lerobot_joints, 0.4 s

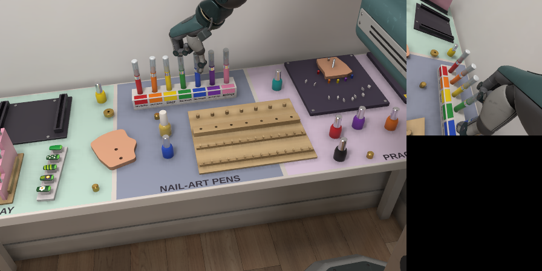R joints -45 63 99 -20 0, 459 418 112, 0 0 -100, 71 70 0, 13, tips 13 13 125, 21 41 64, 6 42 66. Torso joints 825. Base. Camera -391 500 674, 72 -9 -68, -17 -98 -5
{"j1.pos": -44.8, "j2.pos": 63.4, "j3.pos": 99.0, "j4.pos": -19.6, "j5.pos": 0.0, "grip.pos": 14, "thumb_x.pos": 13.2, "thumb_y.pos": 13.2, "thumb_z.pos": 124.5, "index_x.pos": 20.7, "index_y.pos": 41.5, "index_z.pos": 63.9, "middle_x.pos": 6.0, "middle_y.pos": 41.8, "middle_z.pos": 66.2, "t1.pos": 824.9, "forward.pos": 0.0, "left.pos": 0.0, "turn_left.pos": 0.0}

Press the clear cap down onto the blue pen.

{"j1.pos": -43.0, "j2.pos": 62.6, "j3.pos": 103.3, "j4.pos": -23.0, "j5.pos": 0.0, "grip.pos": 14, "thumb_x.pos": 13.2, "thumb_y.pos": 13.4, "thumb_z.pos": 124.5, "index_x.pos": 20.9, "index_y.pos": 41.3, "index_z.pos": 63.5, "middle_x.pos": 6.0, "middle_y.pos": 41.9, "middle_z.pos": 67.0, "t1.pos": 825.3, "forward.pos": 0.0, "left.pos": 0.0, "turn_left.pos": 0.0}
